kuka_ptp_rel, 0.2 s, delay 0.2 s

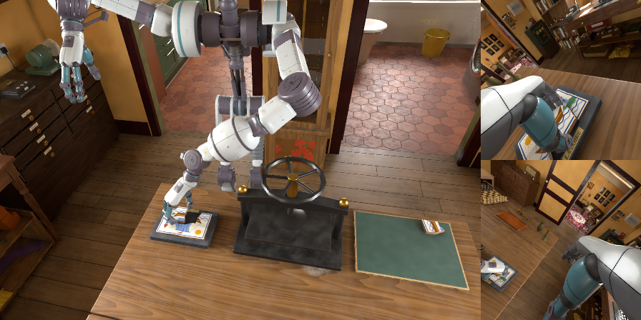R joints 12 115 17 118 98 -61 38, 560 -408 580, 0 0 -100, 100 0 0, 119, tips 21 -14 152, 30 130 154, 6 130 155. L joints 99 13 -122 94 40 -39 76, 650 -162 57, 1 1 -100, -79 61 0, 66, tips 21 -15 153, 30 -103 154, 6 -101 154. Torso joints 546. Base. Camera 1468 242 1098, -73 -13 -67, -12 99 -6

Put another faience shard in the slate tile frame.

L: PTP_REL {A1 -2.33, A2 1.91, A3 1.73, A4 1.60, A5 -7.38, A6 -1.07, A7 3.08}
L: GRIP(51.5)
